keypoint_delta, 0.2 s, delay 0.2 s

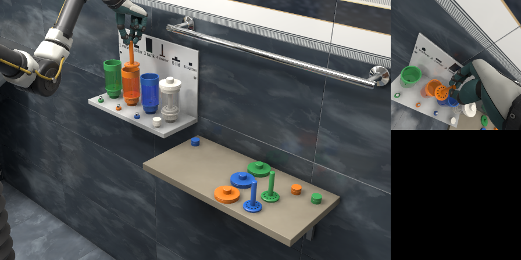R -185 479 1499, 2 100 -1, 67 -1 75, 5, tips 16 35 124, 24 55 126, 6 56 125, -10 42 58, -22 41 53. Base. Camera 760, 1 46 89, 100 -2 0

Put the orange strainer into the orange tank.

R491511519506500506500500498t501508497i499496499m500496498r500501499l500501499 B500500500
